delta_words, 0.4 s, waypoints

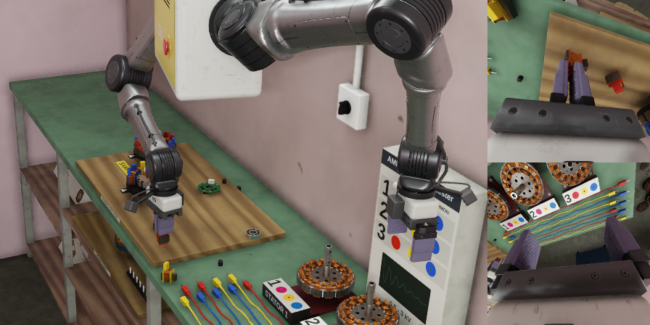R 337 758 1324, 0 100 0, 24 0 -97, 94. L -164 1006 1782, 0 100 0, -55 0 84, 7. Base. Camera 1893, 1 42 91, 100 -4 0

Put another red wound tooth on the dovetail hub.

R right 0 L left 25 up 61 away 59 cw 21 close 7 B500500500
